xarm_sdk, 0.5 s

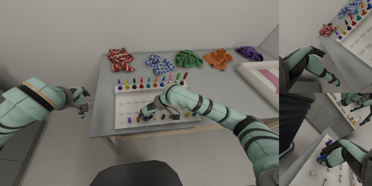R 375 -85 40, 0 0 -100, 4 100 0, 11, tips 13 26 105, 21 48 106, 5 51 105. L 399 170 177, 0 0 -100, -100 0 0, 81, tips 13 10 103, 18 -89 104, 3 -90 105. Base. Camera 152 -10 539, 61 -9 -79, -13 -99 2
right.set_servo_cartesian([374.7, -85.2, 39.9, 179.9, -0.2, 177.8])
right.set_gripper_position(115)
right.move_thumb(12.9, 26.1, 104.6)
right.move_index(20.7, 47.9, 105.9)
right.move_middle(5.2, 51.3, 105.1)
left.set_servo_cartesian([399.5, 169.8, 177.1, 179.8, 0.0, -89.9])
left.set_gripper_position(850)
left.move_thumb(12.7, 10.3, 103.3)
left.move_index(17.8, -89.1, 104.2)
left.move_middle(3.4, -89.6, 105.2)
base.move(0.0, 0.0, 0.0)

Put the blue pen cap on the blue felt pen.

right.set_servo_cartesian([414.9, -102.3, 99.3, 179.9, -0.2, 177.8])
right.set_gripper_position(0)
right.move_thumb(13.9, 37.9, 102.6)
right.move_index(19.3, 46.4, 104.5)
right.move_middle(5.4, 45.1, 102.9)
left.set_servo_cartesian([399.3, 169.8, 177.2, 179.8, 0.0, -89.9])
base.move(0.2, 0.0, 0.0)
